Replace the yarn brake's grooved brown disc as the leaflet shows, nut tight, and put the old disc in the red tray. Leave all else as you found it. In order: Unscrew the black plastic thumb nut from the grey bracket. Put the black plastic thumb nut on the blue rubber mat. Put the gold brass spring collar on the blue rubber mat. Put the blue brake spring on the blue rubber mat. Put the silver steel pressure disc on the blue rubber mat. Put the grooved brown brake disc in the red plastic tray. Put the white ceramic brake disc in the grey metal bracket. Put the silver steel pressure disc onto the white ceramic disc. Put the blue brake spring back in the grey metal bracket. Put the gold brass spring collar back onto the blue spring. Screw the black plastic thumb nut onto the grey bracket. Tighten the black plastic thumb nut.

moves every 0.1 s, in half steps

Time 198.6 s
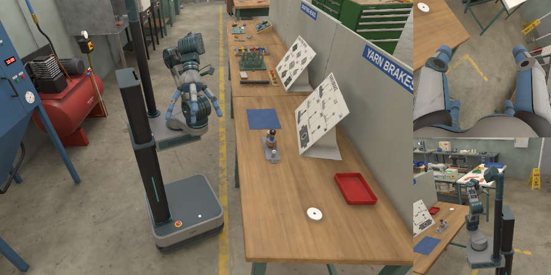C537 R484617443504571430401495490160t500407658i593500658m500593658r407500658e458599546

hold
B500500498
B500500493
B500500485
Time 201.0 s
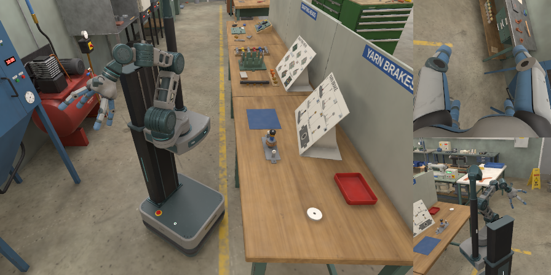C537 R382617451442571459439495579160t500407658i593500658m500593658r407500658e456599528

B500500427
B500500431
B500500436
B500500442
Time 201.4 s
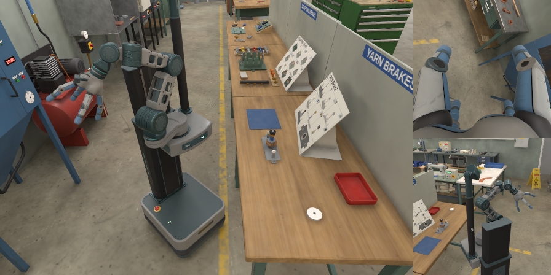C537 R365617465435571472456495590160t500407658i593500658m500593658r407500658e453599524

B500500448
B500500454
B500500460
B500500467
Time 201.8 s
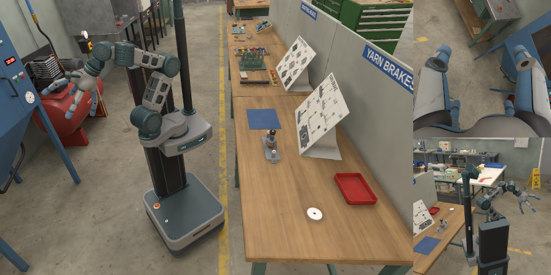C537 R356617476432571481469496595160t500407658i593500658m500593658r407500658e451599523

B500500475
R501500498 B500500482
B500500490
B502500496
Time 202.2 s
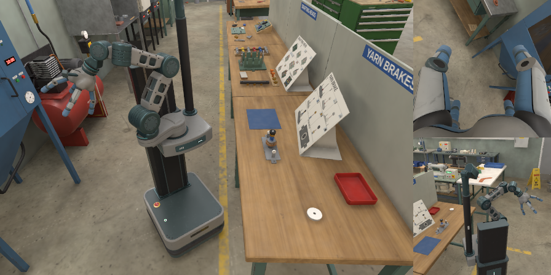C537 R353617479431571484473496596160t500407658i593500658m500593658r407500658e450599522

B511500500
B526500500
B540500500
B550500500
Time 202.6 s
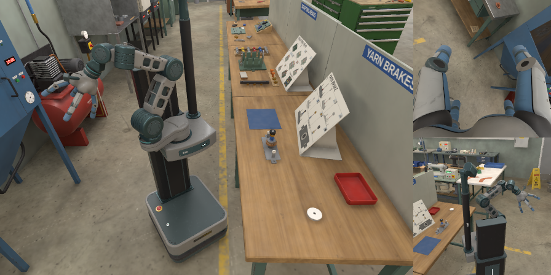C537 R360617468431571484473496596160t500407658i593500658m500593658r407500658e455599513

B554500500
B552500500
B544500499
B532500499
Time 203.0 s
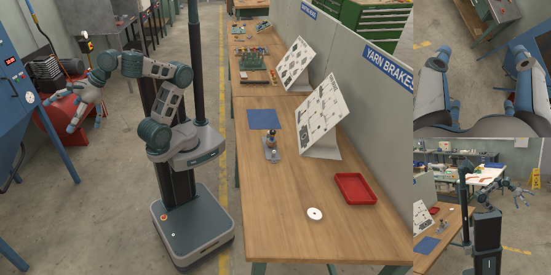C537 R370617450431571485473495596160t500407658i593500658m500593658r407500658e467599494

B517500500
B505500505
B500500515
B499500529
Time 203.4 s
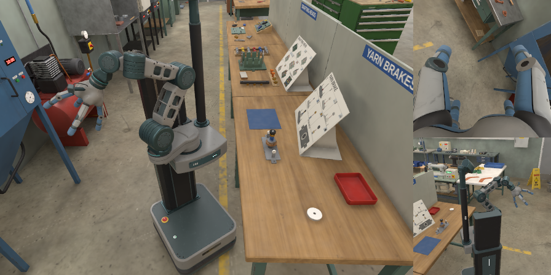C537 R373617446432571482471496596160t500407658i593500658m500593658r407500658e469599491

R503500497 B499500542
B500500553
B500500562
R502500498 B500500569
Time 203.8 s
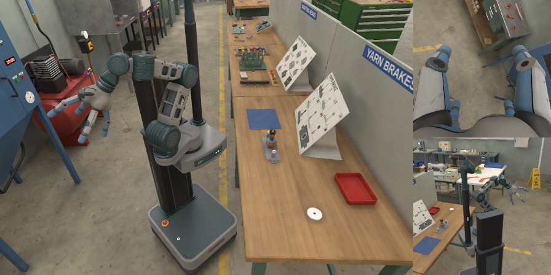C537 R385617433436571471455495589160t500407658i593500658m500593658r407500658e472599493

B500500573
B500500575
B500500575
B500500572
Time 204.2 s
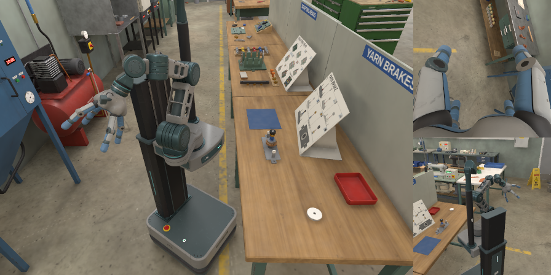C537 R404617418444571458436495577160t500407658i593500658m500593658r407500658e475599496

B500500566
B500500558
B500500549
B500500538
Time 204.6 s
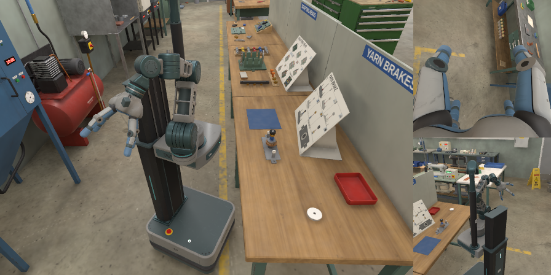C537 R419617410451571449424495565160t500407658i593500658m500593658r407500658e477599499

B500500525
B500500511
R497500501
hold
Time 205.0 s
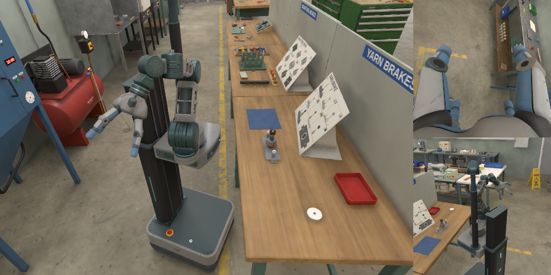C537 R422617409453571447422495563160t500407658i593500658m500593658r407500658e477599500

hold
hold
hold
E513505
E540515
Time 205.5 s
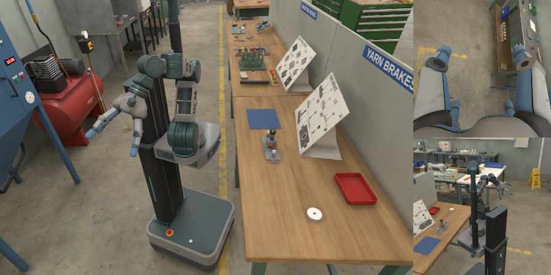C537 R422617409453571447422495563160t500407658i593500658m500593658r407500658e477599500

E574527
E604538
E624546
E629548
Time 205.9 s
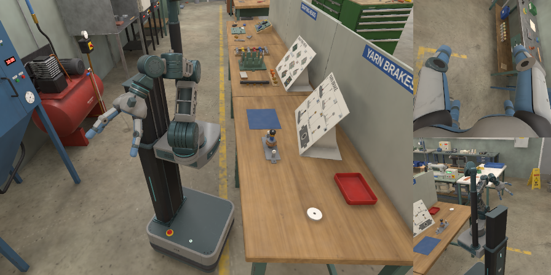C537 R422617409453571447422495563160t500407658i593500658m500593658r407500658e477599500

E618544
E592534
E556521
hold
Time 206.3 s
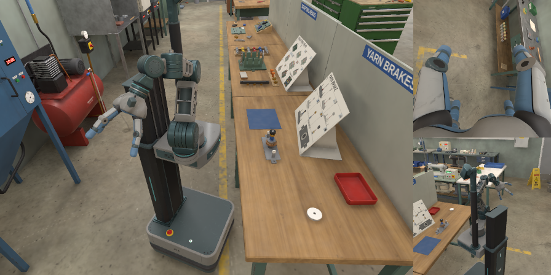C537 R422617409453571447422495563160t500407658i593500658m500593658r407500658e477599500

hold
hold
hold
hold
hold
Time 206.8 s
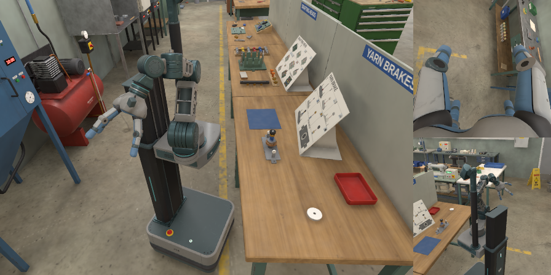C537 R422617409453571447422495563160t500407658i593500658m500593658r407500658e477599500

R518502490502492499500t500506500i494500500m500494500r506500500
R540504481504482498500t500512500i488500500m500488500r512500500
R562506467506470498500t500511500
R581508460507460495500t500511499i489500499m500489499r511500499
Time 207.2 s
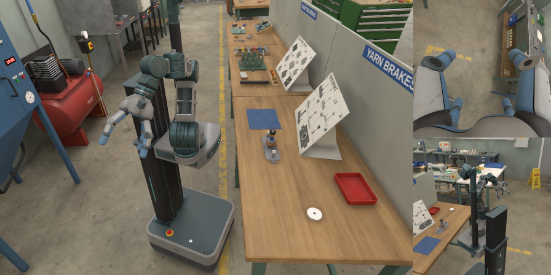C537 R432618404463573443414495550145t500418658i582500658m500582658r418500658e475599500

R594508456508454494500t500511500i489500500m500489500r511500500
R603508457510452494500t500511500i489500500m500489500r511500500
R610508462510452494500t500512500i488500500m500488500r512500500
R612508472511452495500t500511500i489500500m500489500r511500500
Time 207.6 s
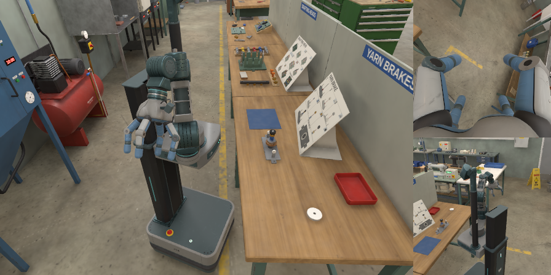C537 R454620396485579440402496518118t500432658i569500658m500569658r431500658e467598499

R614508482511452495500t500511500i489500500m500489500r511500500
R618506487513452495500t500512500i489500500m500489500r511500500
R617506494514452496500t500512500i489500500m500489500r511500500
R617506505514452496500t500512500i489500500m500488500r511500500
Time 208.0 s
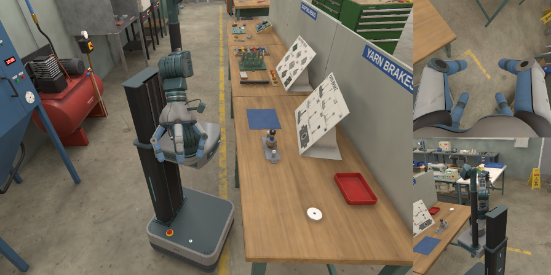C537 R479622394506584446401497484091t500447658i557500658m500557658r443500658e460595493

R617506516513454499500t500512500i488500500m500488500r512500500
R615506521513456499500t500507500i488500500m500488500r512500500
R616506529513456501500t500505500i489500500m500494500r511500500
R611506538516458502500t500504500i494500500m500494500r506500500
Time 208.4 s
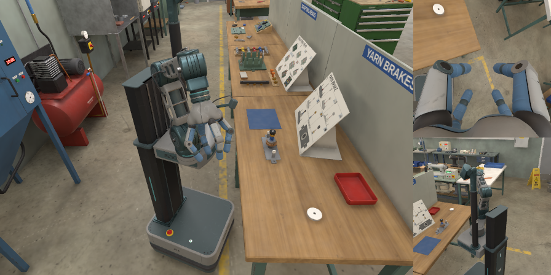C537 R503623399520589459411499455070t500456658i544500658m500546658r456500658e456592484

R610506545514458503500t500504499i495500499m500494499r505500499
R610508549512460503500t500512497i485500496m500483496r515500496
R608508555510460502500t500501500i499500500m500498500r501500500
R607506559510462502500t500498501
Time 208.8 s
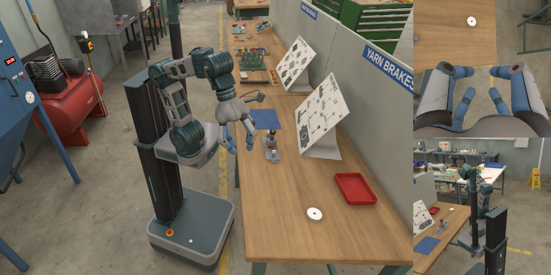C537 R525625409527593473427501431054t500463656i536500656m500536656r464500656e457589474

R604506562507462501500
R603506565504464500500
R599508571504464500500t500499500
R595512577505466502500
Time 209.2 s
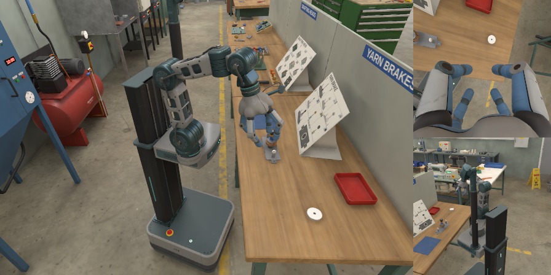C537 R546627423530594484447502415063t500459658i541500658m500541658r459500658e463587465

R589516582503466503500
R586520585503466503500
R577524589502466506500
R566528594503468507500
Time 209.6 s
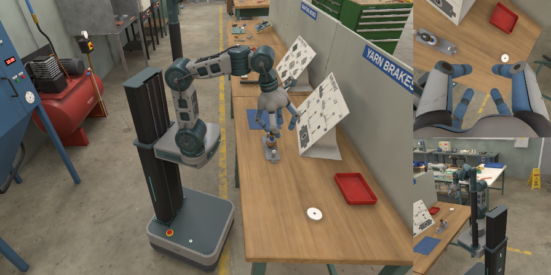C537 R563632441529595493469502405063t500459658i541500658m500541658r459500658e474586462

R555534600503468512500
R545538602503468516500
R535542604503468516500
R531544604501470517500
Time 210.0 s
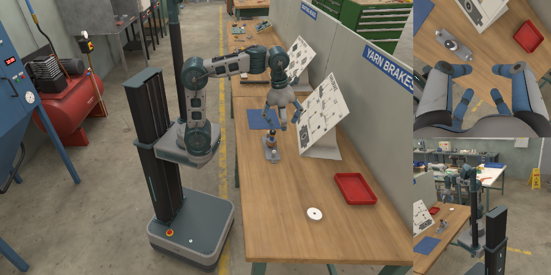C537 R571640463519598500491501400063t500459658i541500658m500541658r459500658e486586462

R522546604501470517500
R515548602498470516500
R508550601498470516500
R504550598497472514500
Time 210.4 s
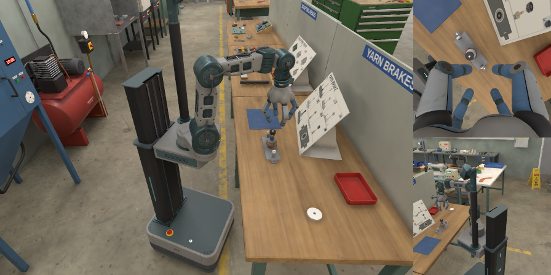C537 R574650484506600501512500401063t500459658i541500658m500541658r459500658e498586466

R503556585499476513500
R503560568500482511500
R500554541500488506500
R500542515
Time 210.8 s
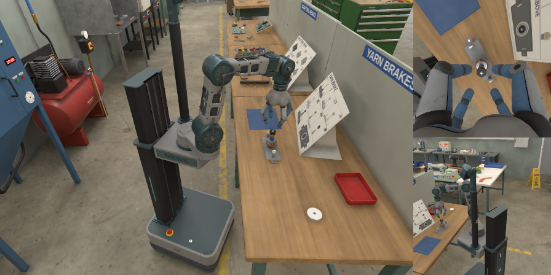C537 R574662497500600500524500403063t500459658i541500658m500541658r459500658e507587471

R498524501
hold
hold
hold
R499508498500522500500t500505500i494500500m500494500r506500500
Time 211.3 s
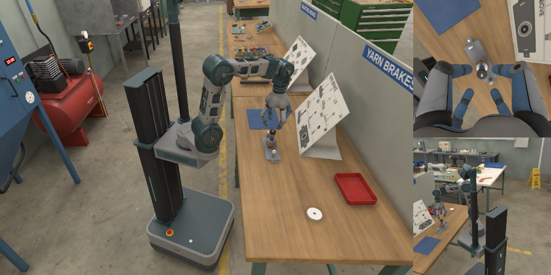C537 R574664496500600500524500403063t500459658i541500658m500541658r459500658e507587471

R499518498500544500500
R499526498500560500500t500505500
R499528498500568500500t500504499i494500498m500494498r506500498
R498528496500572500500t500511496i484500494m500484494r516500494e506508498
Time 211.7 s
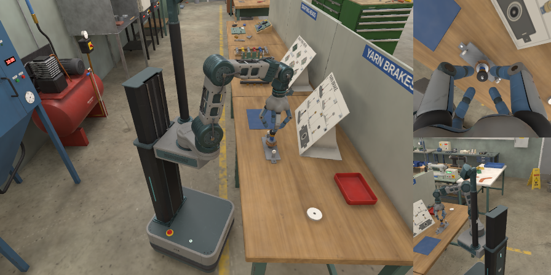C537 R574669496500600500485500401052t500464657i535500657m500535657r465500657e508587472

R497530497500572500500t500504499i494500498m500494498r506500498
R497530497500572500500t500498501i503500501m500503501r497500501
R497528499500570500500i508500503
R499524498500560500500
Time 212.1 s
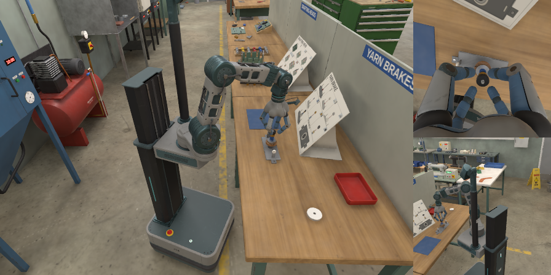C537 R573675496500600500438500422046t500466657i532500656m500532656r468500656e509589472

R497518497500548500500m500503501r497500501
R499510498499528498500
R500504500
hold
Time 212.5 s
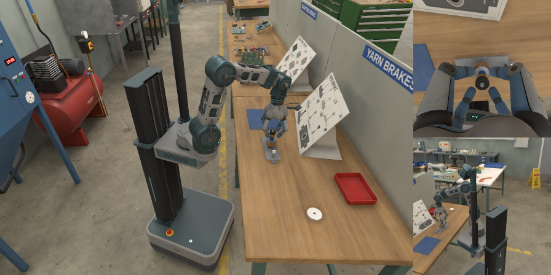C537 R573678495500600500421500438050t500465657i534500657m500534657r466500657e509589472

hold
hold
R499500503t500505500i496500500m500496500r504500500
hold
Ri496500500m500496500r504500500
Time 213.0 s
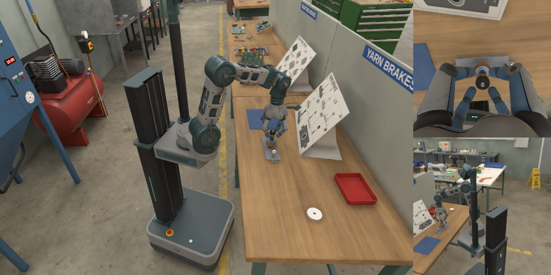C537 R573678495500600500422500438044t500469657i532500657m500532657r468500657e509589472

Rt500505500i496500500m500496500r504500500
Rt500505500i496500500m500496500r504500500
Ri496500500m500496500r504500500
Rt500505500i496500500m500496500r504500500
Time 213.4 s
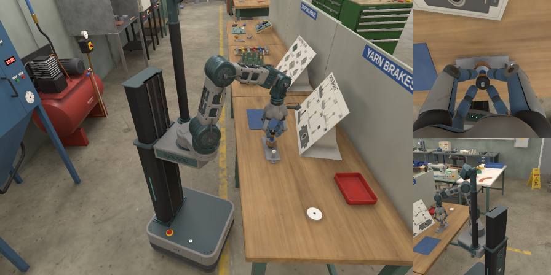C537 R573678495500600500422500438034t500474657i527500657m500527657r473500657e509589472

Rt500505500i496500500m500496500r504500500
Rt500505500i496500500m500496500r504500500
Rt500505500i496500500m500496500r504500500
Rt500499500i501500500m500501500r504500500
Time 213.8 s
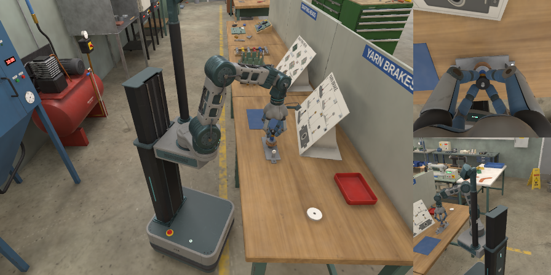C537 R573678495500600500422500438026t500479658i524500658m500524658r477500657e509589472

R498500501501492502500t500499500i501500500m500501500r504500501
R498500501501454502500t500502499i499500499m500499499r501500500
R500500500500412500500t500513495i483500493m500483493r514500493
R499500498500392500500t500522489i468500483m500469483r528500482
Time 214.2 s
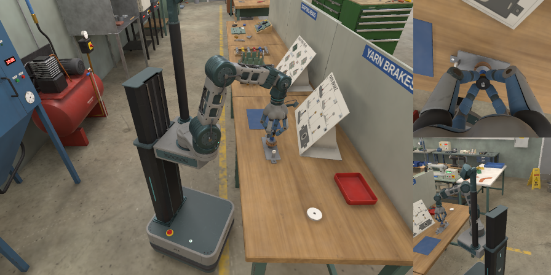C537 R573678496500600500454500411024t500480657i523500657m500523657r480500657e509589472

R499500498500388500500t500528483i460500473m500460473r538500472
R500498500502386499500i462500474m500462474r537500474
R500498500502386499500t500526484r536500474
R502498499500386500500m500462474
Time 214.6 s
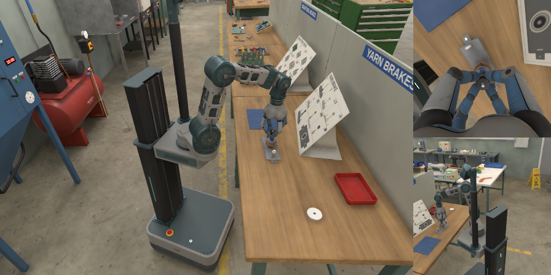C537 R572678495500600500533500406022t500481657i522500657m500522657r480500657e509588472

R502498499500386500500
R503498501500386500500
R503498501500386500500
R503498503500386500500
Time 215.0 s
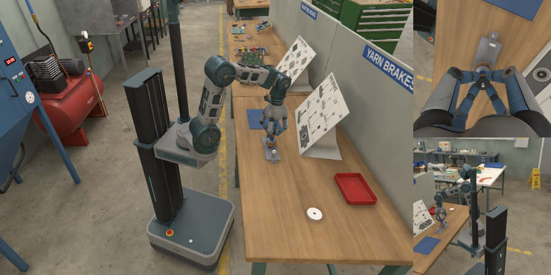C537 R572678495500600500592500460022t500481657i522500657m500522657r480500657e509588472

R503498503500384500500
R502498504502384499500
R502498504500386500500
R502498506500386500500
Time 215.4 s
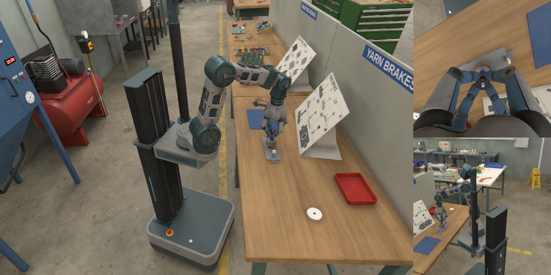C537 R573678495500600500591500540022t500481657i522500657m500522657r480500657e509588471

R502498506500386500500e502508499
R500498506500384500500
R500498506500384500500
R500498506500384500500
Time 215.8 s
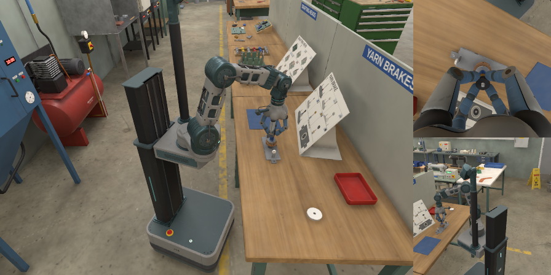C537 R573678495499600500532500595022t500481657i522500657m500522657r480500657e509589471

R498498505500386500500
R498498505500386500500
R498498505500386500500
R496498506500384500500m499462474r536500475
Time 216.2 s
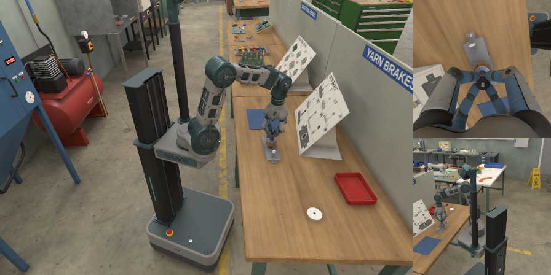C537 R573678495500600500452500588022t500481657i522500657m500522657r480500657e509589471

R495498504500384500500m499462474
R495498504500386500500m499462474
R496498502500386500500m499462474
R496498502500386500500m498462474
